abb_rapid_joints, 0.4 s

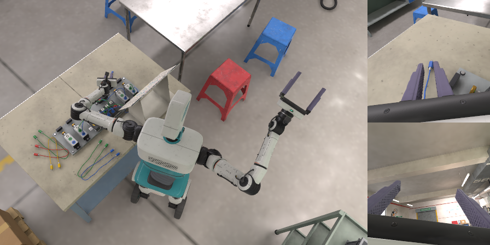R joints 38 144 -18 104 -16 -25 -14, 381 -535 861, 74 -25 63, -13 -96 -24, 128. L joints 70 92 -99 99 15 -24 -94, 521 607 95, 78 28 -56, 33 -94 0, 22. Torso joints 390. Base. Camera -581 -115 1995, 44 5 -90, 31 -94 10
T_ROB_R: MoveAbsJ [38.4,144.0,-17.5,104.0,-15.6,-24.9,-14.0], vmax, fine, tool0;
T_ROB_R: g_MoveTo 128.0;
T_ROB_L: MoveAbsJ [69.7,91.7,-99.2,98.7,14.7,-23.9,-94.4], vmax, fine, tool0;
T_ROB_L: g_MoveTo 22.2;
Set_torso [389.6];
Set_base [0.0,0.0,0.0];

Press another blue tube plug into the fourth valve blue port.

T_ROB_L: MoveAbsJ [67.6,88.5,-100.7,95.0,6.7,-22.7,-85.5], vmax, fine, tool0;
